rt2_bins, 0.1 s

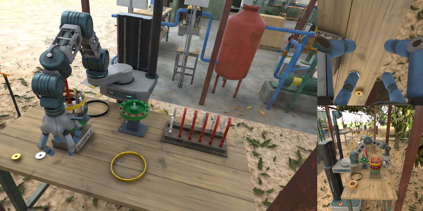R 634 4 136, -1 0 -100, 89 -46 -1, 72, tips 0 -45 157, 45 0 157, 0 45 157, -45 0 157. Base. Camera 1080 421 714, -82 -14 -56, -23 97 10

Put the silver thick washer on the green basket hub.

0 130 108 121 129 128 106 140 128 128 128 128 128 128 128 128 128 128 128 128 128 128 128
